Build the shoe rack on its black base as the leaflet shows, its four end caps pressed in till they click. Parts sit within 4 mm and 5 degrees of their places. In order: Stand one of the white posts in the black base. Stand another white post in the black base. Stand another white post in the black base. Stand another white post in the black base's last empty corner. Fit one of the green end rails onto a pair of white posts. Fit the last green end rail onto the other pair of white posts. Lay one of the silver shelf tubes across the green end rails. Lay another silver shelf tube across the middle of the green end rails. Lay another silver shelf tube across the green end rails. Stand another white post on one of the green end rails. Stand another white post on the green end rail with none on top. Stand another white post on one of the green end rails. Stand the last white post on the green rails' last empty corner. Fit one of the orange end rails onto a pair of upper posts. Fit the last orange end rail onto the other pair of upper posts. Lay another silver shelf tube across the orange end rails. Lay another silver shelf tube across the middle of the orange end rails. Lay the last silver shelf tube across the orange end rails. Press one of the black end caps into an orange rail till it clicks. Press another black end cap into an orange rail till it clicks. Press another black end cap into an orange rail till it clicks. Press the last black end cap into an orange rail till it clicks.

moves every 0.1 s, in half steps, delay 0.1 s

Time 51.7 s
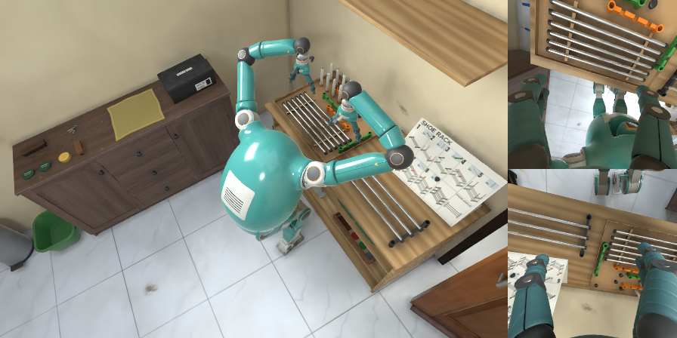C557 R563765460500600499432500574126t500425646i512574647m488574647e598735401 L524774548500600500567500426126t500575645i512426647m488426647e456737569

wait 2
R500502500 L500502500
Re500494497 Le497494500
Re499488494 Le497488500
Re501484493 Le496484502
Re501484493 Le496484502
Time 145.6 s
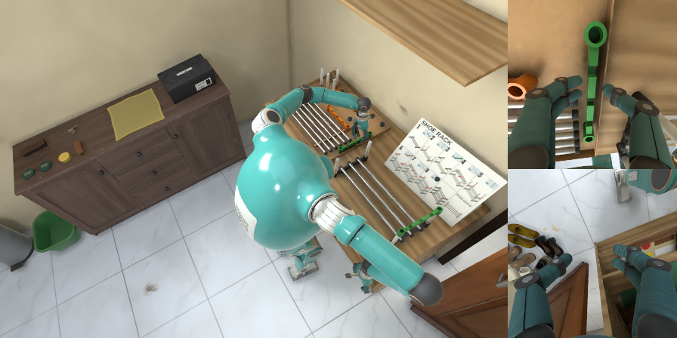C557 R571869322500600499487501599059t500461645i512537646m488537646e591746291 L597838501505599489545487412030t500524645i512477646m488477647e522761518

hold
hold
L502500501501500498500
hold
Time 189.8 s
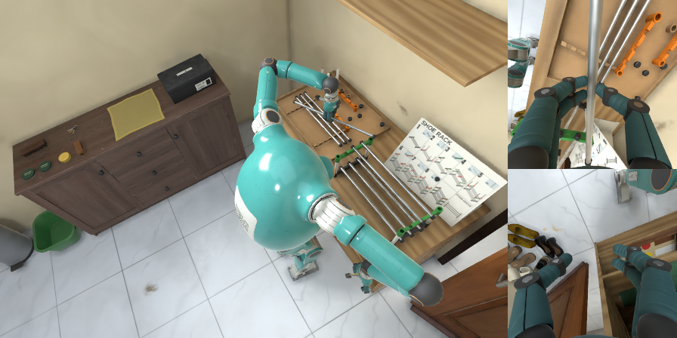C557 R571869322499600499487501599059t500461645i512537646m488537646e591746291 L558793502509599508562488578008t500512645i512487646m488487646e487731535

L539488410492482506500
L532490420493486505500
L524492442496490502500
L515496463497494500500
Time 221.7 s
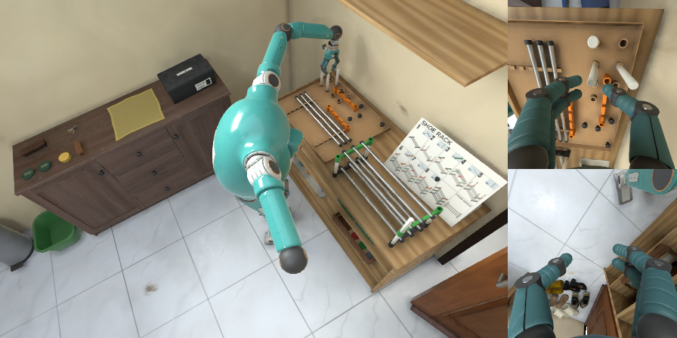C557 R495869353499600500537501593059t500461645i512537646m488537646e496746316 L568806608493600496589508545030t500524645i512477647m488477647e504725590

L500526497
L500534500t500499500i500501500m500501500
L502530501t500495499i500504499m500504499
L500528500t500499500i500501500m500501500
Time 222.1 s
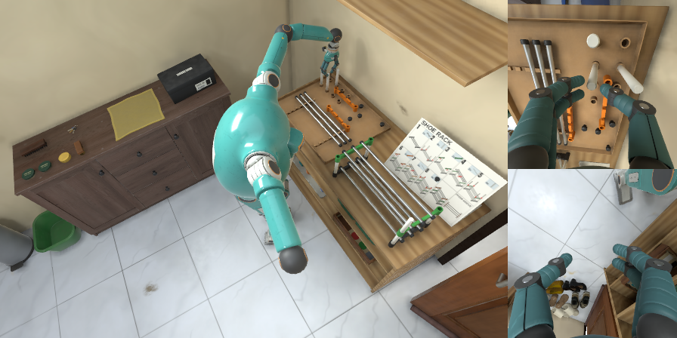C557 R495869353499600500537501593059t500461645i512537646m488537646e496746316 L568810608493600496589508545022t500520645i512481647m488481647e505727590

L500522500t500493498i500505499m500505499
Lt500489496i500509497m500509497
L500504500t500501500i500500501m500500501
L500500500t500500502i500502501m500501501
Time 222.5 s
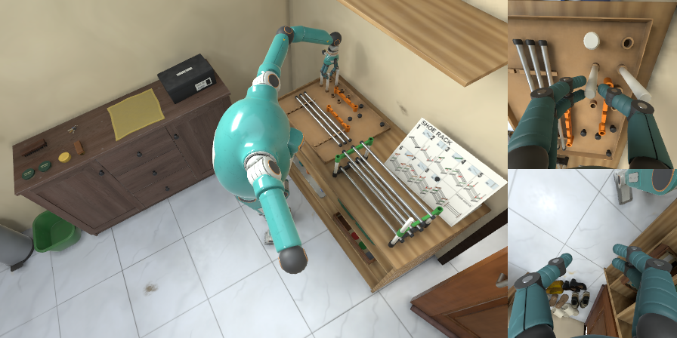C557 R495869353499600500537501593059t500461645i512537646m488537646e496746316 L568815608492600496589509545012t500514644i512485646m488485646e506729590

Lt500502502i500499501m500499501
Lt500492498i500506498m500506498
Lt500485493i500512495m500512495
Lt500497501i500504501m500504501
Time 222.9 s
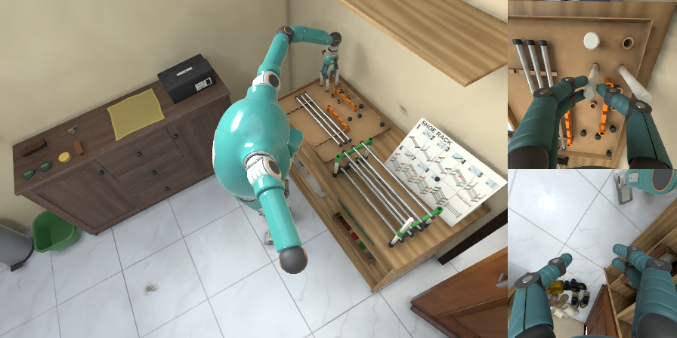C557 R495869353499600500537501593059t500461645i512537646m488537646e496746316 L568815608493600496589508545010t500514645i512486646m488486646e506729590

Lt500499500i500501500m500501500
Lt500493497i500505498m500505498
Lt500486493i500510495m500510495
Lt500486493
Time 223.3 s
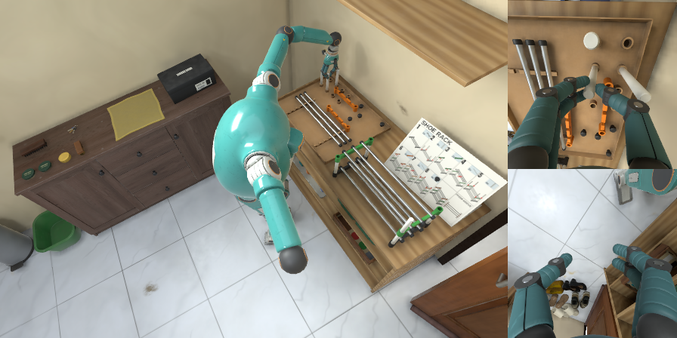C557 R495869353499600500537501593059t500461645i512537646m488537646e496746316 L568815608493600496589508545006t500512645i512488646m488488646e506729590

Lt500486494i500511496m500511496
Lt500486494
hold
hold
L500478500
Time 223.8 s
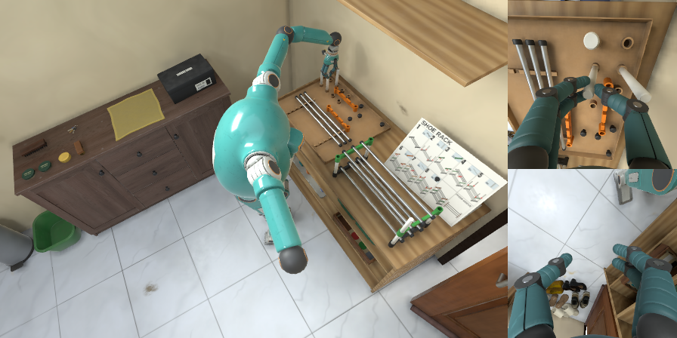C557 R495869353499600500537501593059t500461645i512537646m488537646e496746316 L568815608493600496589508545004t500510644i512489646m488489646e506729590

L500454497
L500440487
L496444471
L495448444
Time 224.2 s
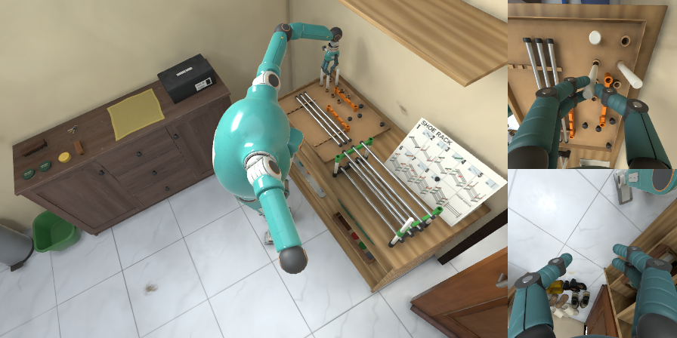C557 R495869353499600500537501593059t500461645i512537646m488537646e496746316 L568806606493600496589508545004t500510644i512489646m488489646e504725591

L494452417
L492460400
L492464394500500500500
L490470393
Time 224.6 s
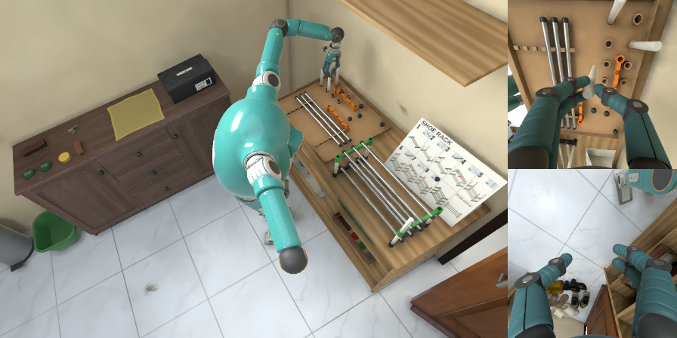C557 R495869353499600500537501593059t500461645i512537646m488537646e496746316 L567796587493600497589508545004t500510644i512489646m488489646e499718591

L491472391
L491476391
L490476390
L490476390
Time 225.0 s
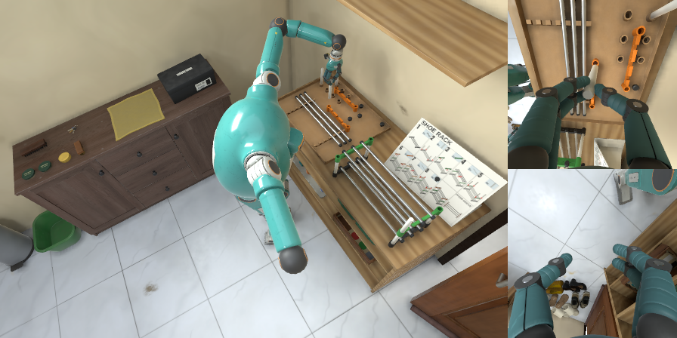C557 R495869353499600500537501593059t500461645i512537646m488537646e496746316 L565790564493600497589508545004t500510644i512489646m488489646e499717590

L491476391
L493478390e549512488
L493478390i500512495
L490476390
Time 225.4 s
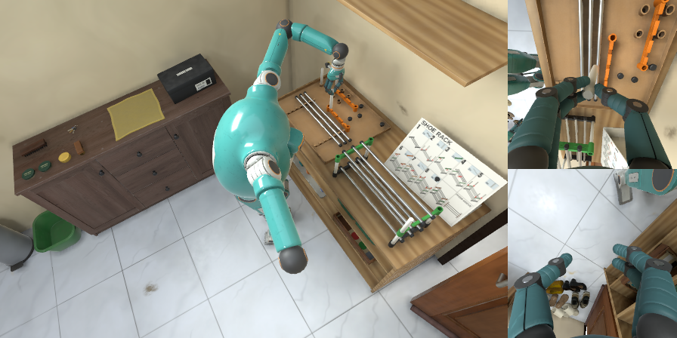C557 R495869353499600500537501593059t500461645i512537646m488537646e496746316 L563785541493600497589508544004t500510644i512489646m488489646e507719589

L491476391
L493476390
L494476391
L494476391
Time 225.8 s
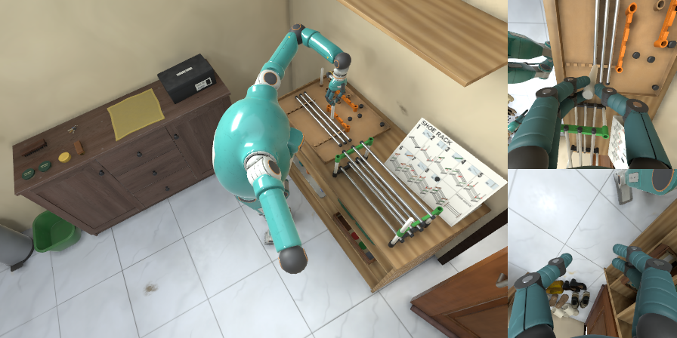C557 R495869353499600500537501593059t500461645i512537646m488537646e496746316 L561780517493600497589508544004t500510644i512489646m488489646e522723583

L493476390e582504436
L494476391
L495474390
L495474390
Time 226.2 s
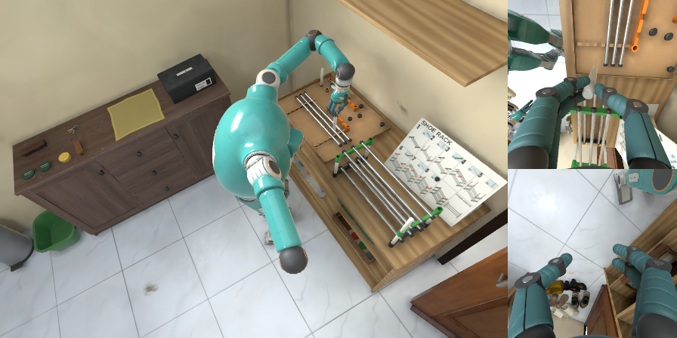C557 R495869353499600500537501593059t500461645i512537646m488537646e496746316 L560775494493600497589508544004t500510644i512489646m488489646e540725569

L494476391
L494478391
L496480392
L496484398
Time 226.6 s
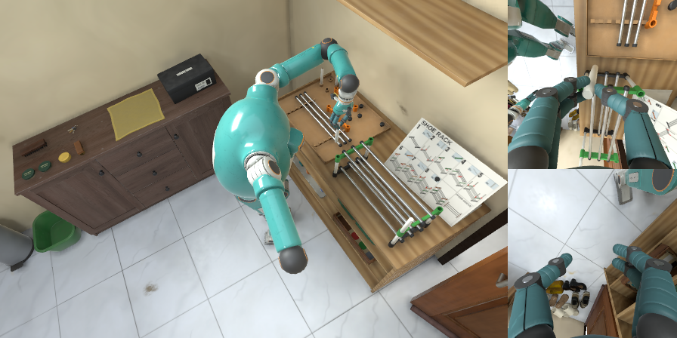C557 R495869353499600500537501593059t500461645i512537646m488537646e496746316 L559770470492600497589508544004t500510644i512489646m488489646e554724548

L496490408
L495498431
L496504455
L498504480
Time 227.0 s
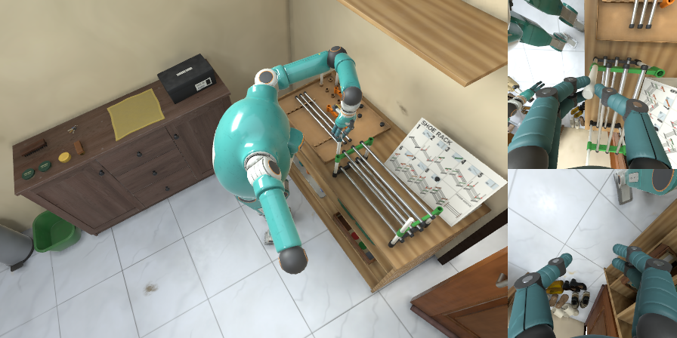C557 R495869353499600500537501593059t500461645i512537646m488537646e496746316 L558768453492600497589508545004t500510644i512489646m488489646e560722529

hold
L500500500
hold
hold
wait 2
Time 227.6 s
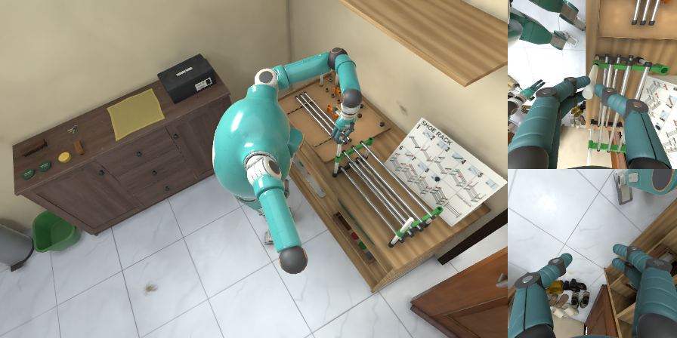C557 R495869353499600500537501593059t500461645i512537646m488537646e496746316 L558768451492600497589508544004t500510644i512489646m488489646e560722527

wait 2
L500502500
L502506501
L502510501
L502512501
L500512500
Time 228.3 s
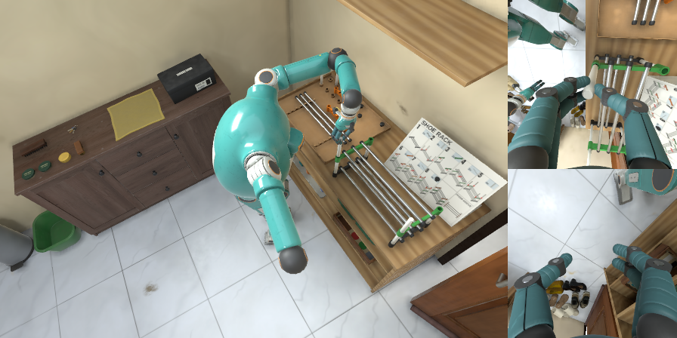C557 R495869353499600500537501593059t500461645i512537646m488537646e496746316 L558770451492600497589508544004t500510644i512489646m488489646e561723527

L500512500
L500512500
L500512500
L500510500
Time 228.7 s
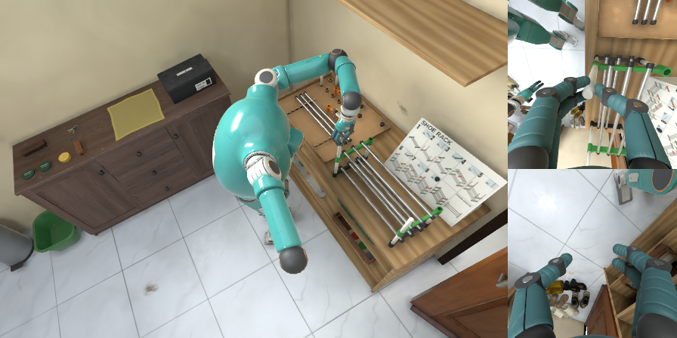C557 R495869353499600500537501593059t500461645i512537646m488537646e496746316 L558772451492600497589508544004t500510644i512489646m488489646e561724527

L500510500
L500512500
L500512500
L500508500
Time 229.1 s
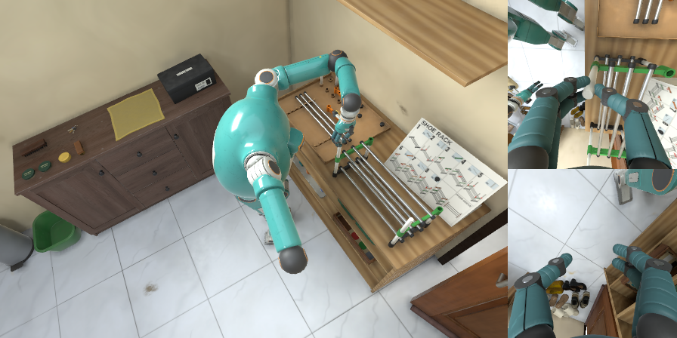C557 R495869353499600500537501593059t500461645i512537646m488537646e496746316 L558775451492600497589508544004t500510644i512489646m488489646e561726528

hold
L500500500
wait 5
Lt500492496i500508496m500507497
Lt500498499i500502499m500502499
Lt500501500i500499500m500499500
Lt500502500i500498500m500497500
Lt500503500i500497500m500496500
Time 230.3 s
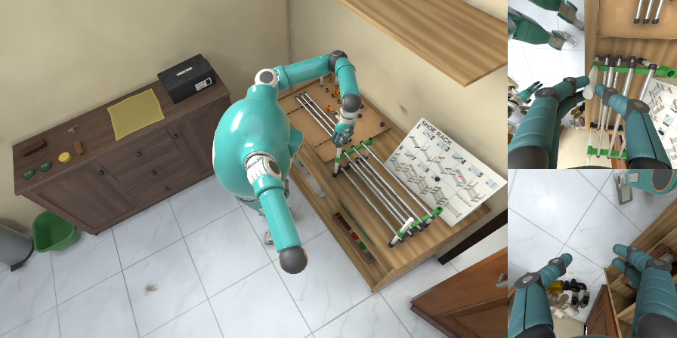C557 R495869353499600500537501593059t500461645i512537646m488537646e496746316 L558775451492600497589508544007t500511645i512488646m488488646e561726528

Lt500506500i500494500m500494500
Lt500508500i500493500m500494500
Lt500506501i500496501m500496501
hold
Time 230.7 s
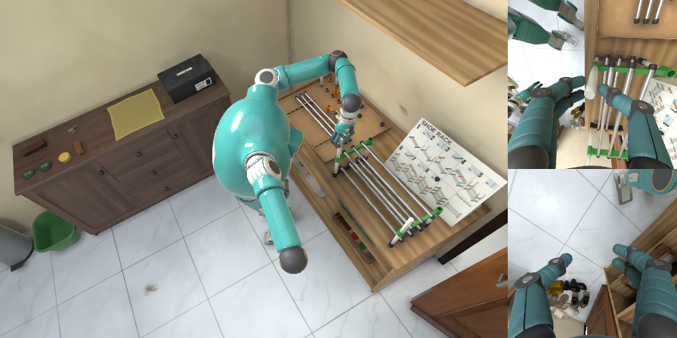C557 R495869353499600500537501593059t500461645i512537646m488537646e496746316 L558775451492600497589508544019t500518645i512482646m488482646e561726528

hold
L500494500t500504500i500496500m500496500
L500474500
L500456503m500497500
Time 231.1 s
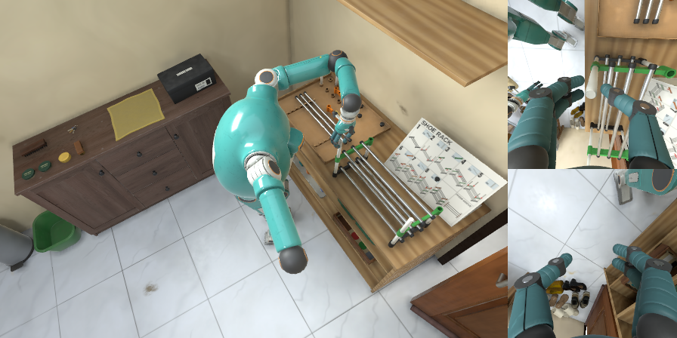C557 R495869353499600500537501593059t500461645i512537646m488537646e496746316 L558774451492600497589508544025t500522645i512480647m488479647e561726528

L501454508
L501462521
L500474547
L500486572
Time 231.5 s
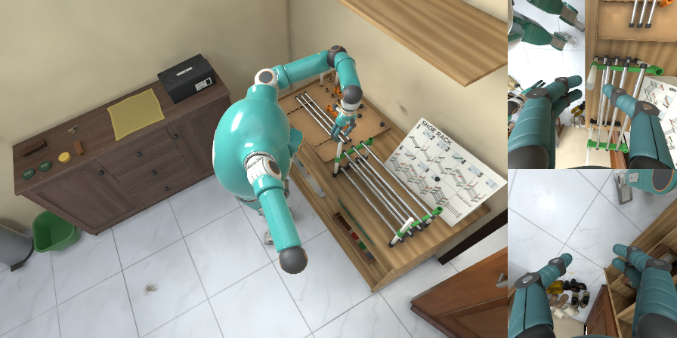C557 R495869353499600500538501593059t500461645i512537646m488537646e496746316 L558765455492600497589508544029t500524645i512477647m488477647e560721529

L500500594
L501508605
L501514608
L501518608
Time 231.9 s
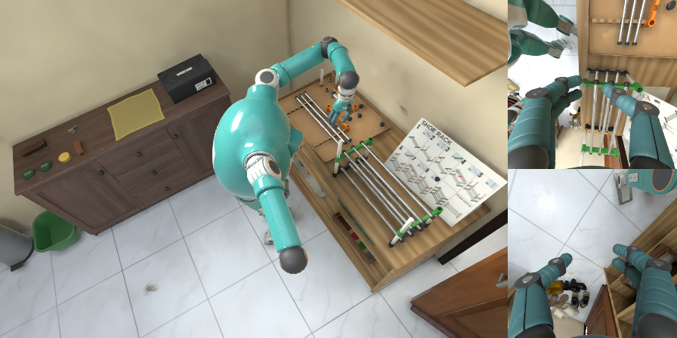C557 R495869353499600500537501593059t500461645i512537646m488537646e496746316 L558765475493600496589508544030t500524645i512477647m488477647e554722547

L501522608
L501524608
L501528605
L502530603
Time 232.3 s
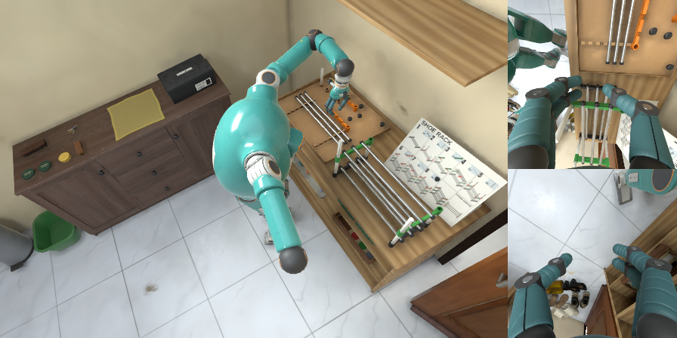C557 R495869353499600500537501593059t500461645i512537646m488537646e496746316 L558770498492600496589508544030t500524645i512477647m488477647e540724568

L502530603
L502532603
L501534605
L503534606
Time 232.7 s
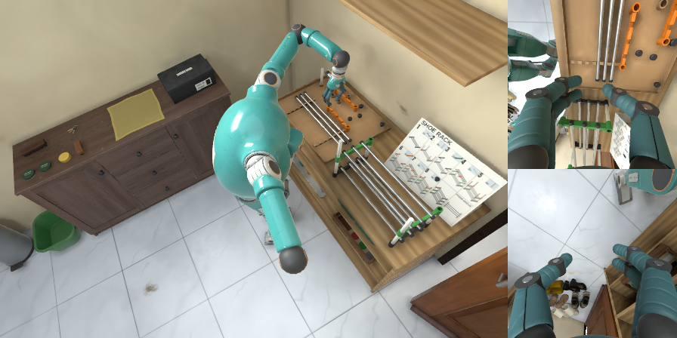C557 R495869353499600500537501593059t500461645i512537646m488537646e496746316 L559777520492600496589509544030t500524645i512477647m488477647e522723582

L504532605
L502532603
L502532603
L504532605
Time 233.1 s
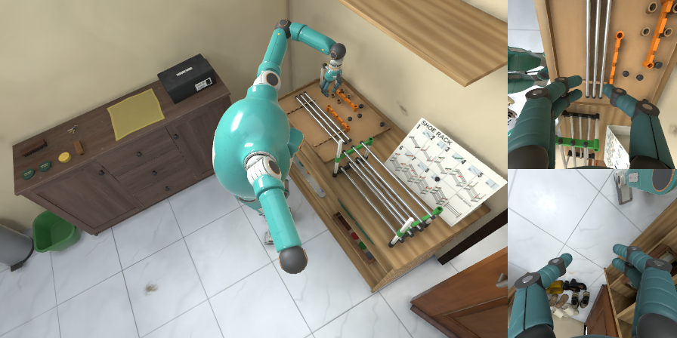C557 R495869353499600500537501593059t500461645i512537646m488537646e496746316 L559784543492600496589509545030t500524645i512477647m488477647e505719589

L504530605
L503528606
L504526605
L504526605
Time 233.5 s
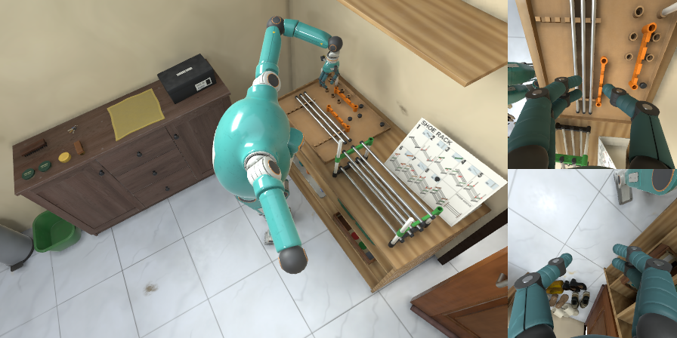C557 R495869353499600500537501593059t500461645i512537646m488537646e496746316 L560790565492600496589509545030t500524645i512477647m488477647e496714590

L504526605
L503528606
L501528605
L501530605
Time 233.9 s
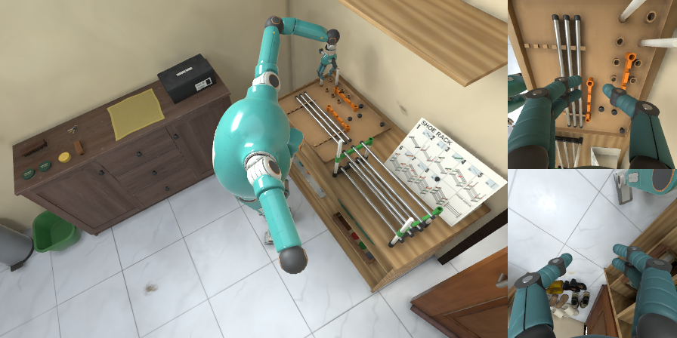C557 R495869353499600500537501593059t500461645i512537646m488537646e496746316 L561796588492600496589509545030t500524645i512477647m488477647e494714591

L504530605
L502530601
L501528589
L501524577e524526499
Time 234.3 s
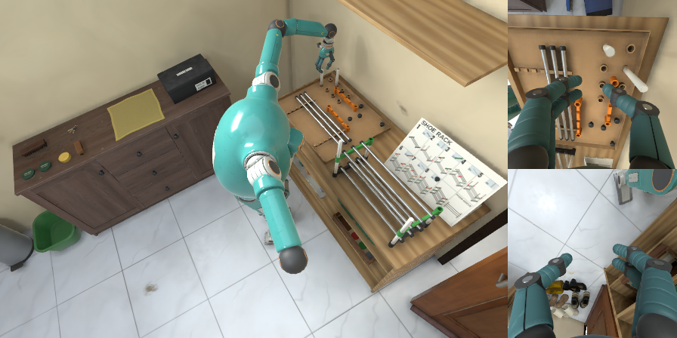C557 R495869353499600500537501593059t500461645i512537646m488537646e496746316 L561803610492600496589509545030t500524645i512477647m488477647e497719591

L503518559
L502512541
L500508518
L501502506
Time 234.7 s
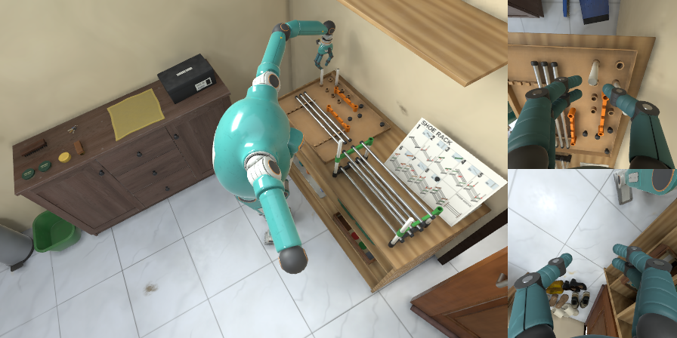C557 R495869353499600500537501593059t500461645i512537646m488537646e496746316 L561806621493600496589508544030t500524645i512477647m488477647e502725591

L500498500500500500500
hold
hold
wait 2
L500514500t500496500i500505500m500505500
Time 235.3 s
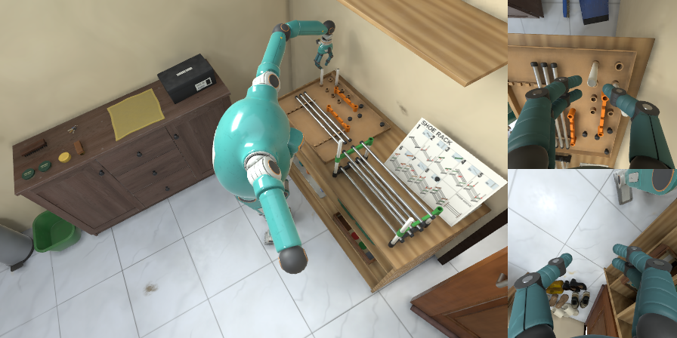C557 R495869353499600500537501593059t500461645i512537646m488537646e496746316 L561806621493600496589508545030t500524645i512477647m488477647e502725591

L500526500
L498534499t500496500i500505500
L500530500t500496499i500503499m500503499
L500526500t500498500i500501500m500501500
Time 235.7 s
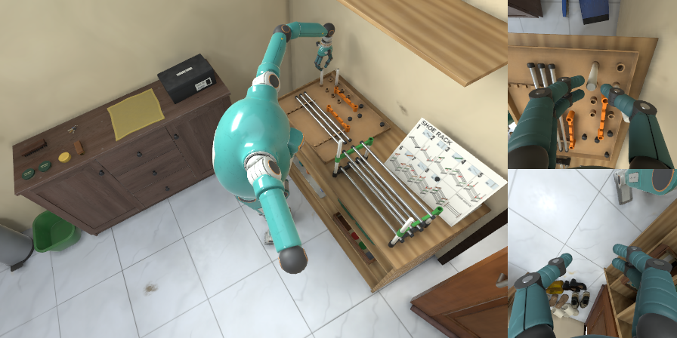C557 R495869353499600500537501593059t500461645i512537646m488537646e496746316 L561811621493600496589508545022t500520645i512481647m488481647e503727591

L500520500t500495499i500504499m500505499
L500512500t500501500i500499500m500499500
L500504500i500499500m500499500
Lt500502501i500499501
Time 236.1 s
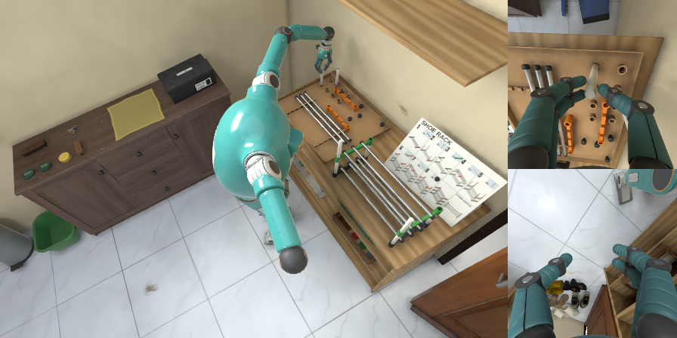C557 R495869353499600500537501593059t500461645i512537646m488537646e496746316 L561815621493600496589508545015t500517645i512484646m488484646e504729591

Lt500497501i500503501m500504501
Li500504500m500504500
Lt500495500i500506500m500505500
Lt500495500i500506500m500506500
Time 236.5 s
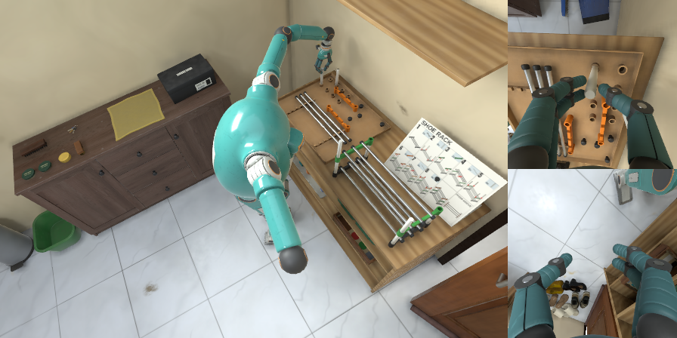C557 R495869353499600500537501593059t500461645i512537646m488537646e496746316 L561815621493600496589508545015t500517646i512484647m488485647e504729591

Lt500495500i500505500
Lt500499500i500506500m500505500
Lt500496498i500504498m500503498
Lt500489495i500508496m500507496
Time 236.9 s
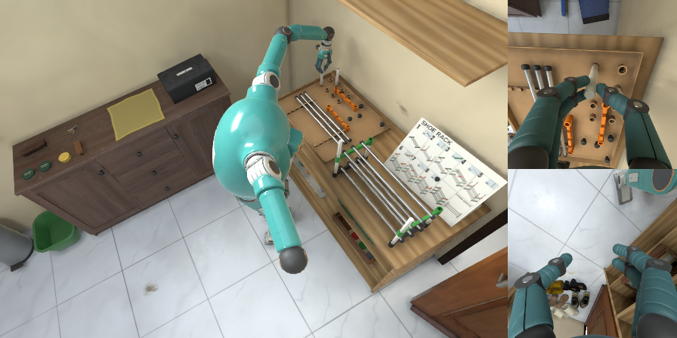C557 R495869353499600500537501593059t500461645i512537646m488537646e496746316 L561815621493600496589508545008t500513646i512489647m488489647e504729591

Lt500482491i500511494m500511494
Li500512494m500511495
Lm500511495
Li500513495
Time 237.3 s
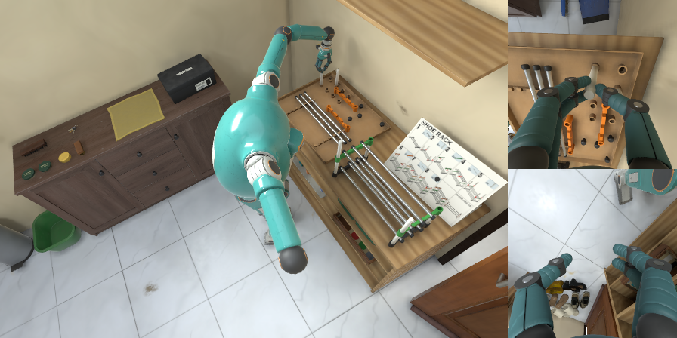C557 R495869353499600500537501593059t500461645i512537646m488537646e496746316 L561815621493600496589508545004t500511645i512490646m488490646e504729591

hold
hold
L500478500
L501454498
L502442488
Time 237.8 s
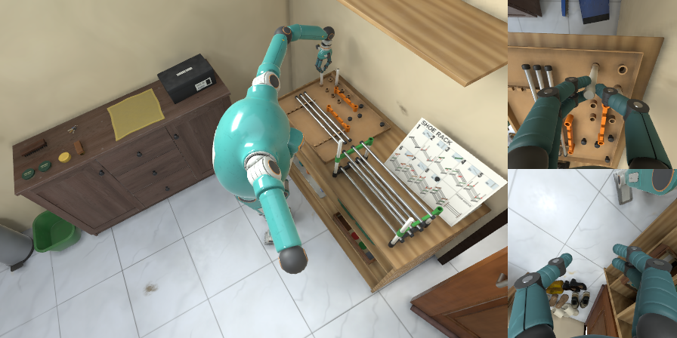C557 R495869353499600500537501593059t500461645i512537646m488537646e496746316 L561814621493600496589508544004t500511645i512490646m488490646e503729591

L507446472
L515448445
L521452421
L525456407
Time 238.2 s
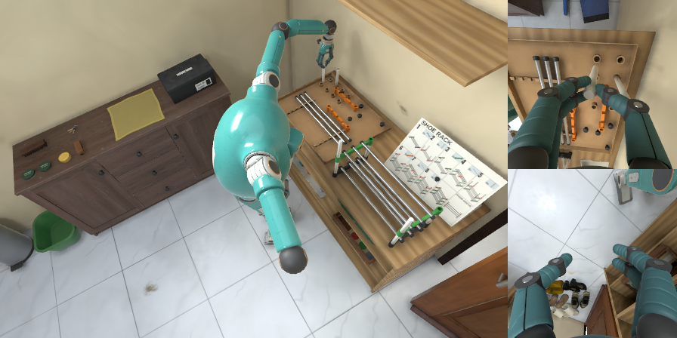C557 R495869353499600500537501593059t500461645i512537646m488537646e496746316 L563802615493600496589508545004t500511645i512490646m488490646e500722591

L526462400
L527468398
L527472398
L527474395
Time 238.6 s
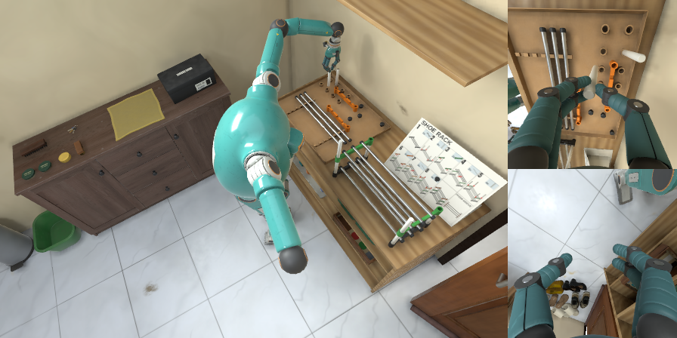C557 R495869353499600500537501593059t500461645i512537646m488537646e496746316 L568793594493600497589508545004t500511645i512490646m488490646e500719590

L527474395
L526476397e539508491
L529476396
L529476396
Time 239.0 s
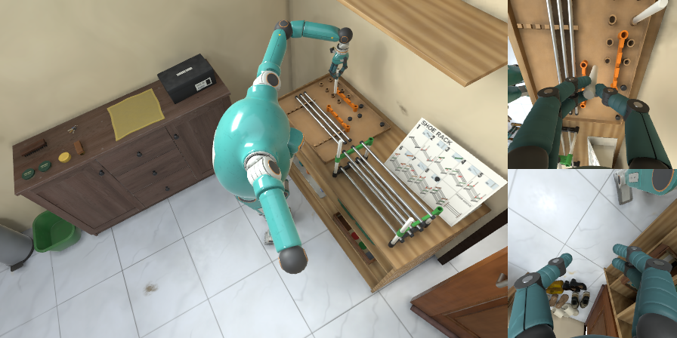C557 R495869353499600500537501593059t500461645i512537646m488537646e496746316 L574788572493600496589508544004t500511645i512490646m488490646e506720589

L527476395
L527476395500500500500
L527474395
L529476396
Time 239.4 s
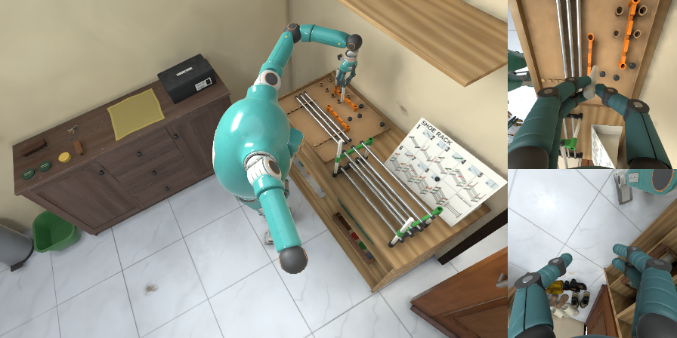C557 R495869353499600500537501593059t500461645i512537646m488537646e496746316 L580783550493600497589508544004t500511645i512490646m488490646e517724585

L529476396
L529476396e568502450
L527476395
L527476395
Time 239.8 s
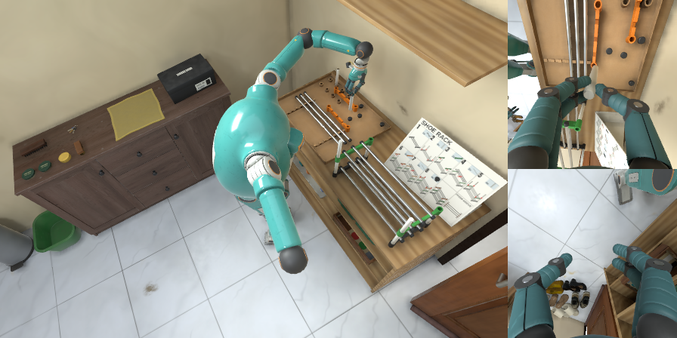C557 R495869353499600500537501593059t500461645i512537646m488537646e496746316 L586777527493600497589508545004t500511645i512490646m488490646e532727576

L529478396
L527476398
L527478395
L527480395
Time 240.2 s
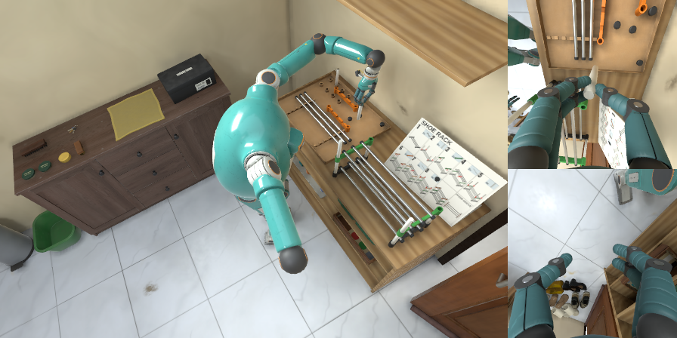C557 R495869353499600500537501593059t500461645i512537646m488537646e496746316 L592772505492600497589508545004t500511645i512490646m488490646e546727561

L527484395
L525488401
L520492413i500513494m500510496
L517496436
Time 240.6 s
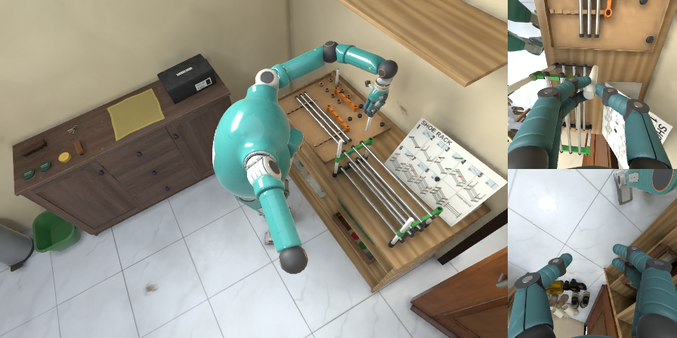C557 R495869353499600500537501593059t500461645i512537646m488537646e496746316 L598769483492600497589508544004t500511645i512490646m488490646e557725542

L512502458
L504502480
hold
L500500500
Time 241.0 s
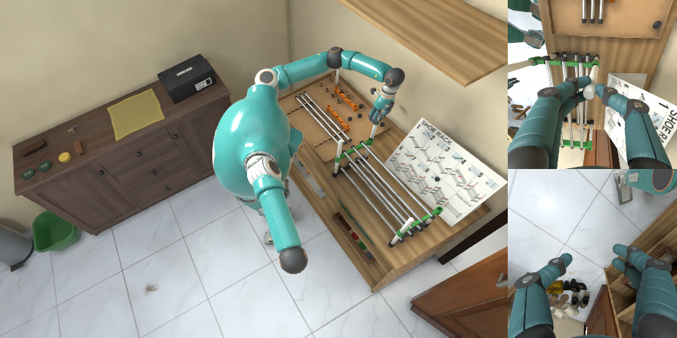C557 R495869353499600500537501593059t500461645i512537646m488537646e496746316 L601769473492600497589508544004t500511645i512490646m488490646e560725532

hold
hold
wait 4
L499502502
L497506503
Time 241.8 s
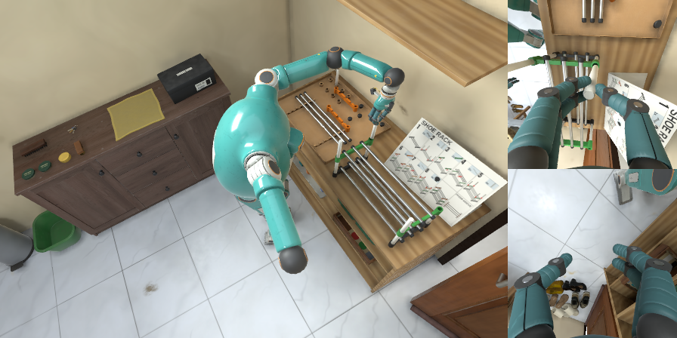C557 R495869353499600500537501593059t500461645i512537646m488537646e496746316 L601769473493600497589508544004t500511645i512490646m488490646e560725532

L497510503
L499510502
L500506500
L500506500
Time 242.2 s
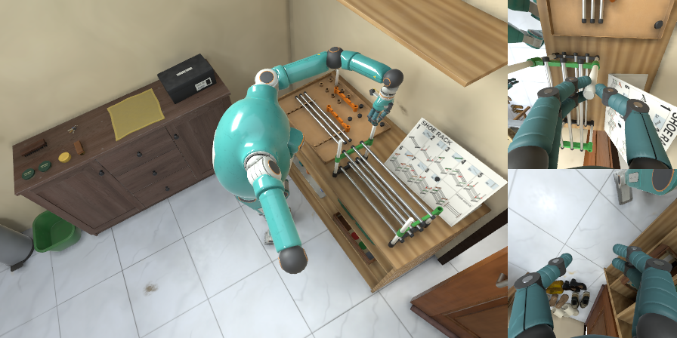C557 R495869353499600500537501593059t500461645i512537646m488537646e496746316 L600770473493600497589508544004t500511645i512490646m488490646e559726533

L500510500
L500512500
L498512499
L498512499
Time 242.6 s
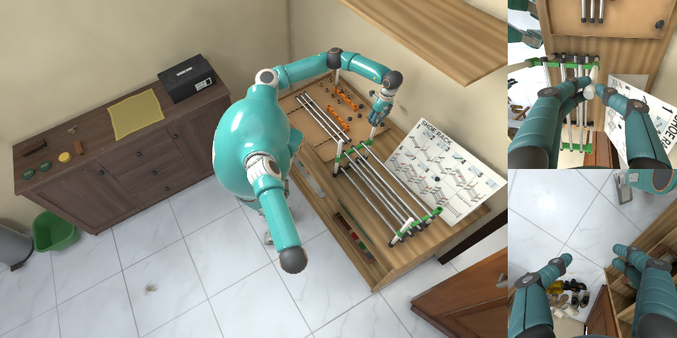C557 R495869353499600500537501593059t500461645i512537646m488537646e496746316 L600772473493600497589508544004t500511645i512490646m488490646e559727534

L500512500
L500510500
L500512500
hold
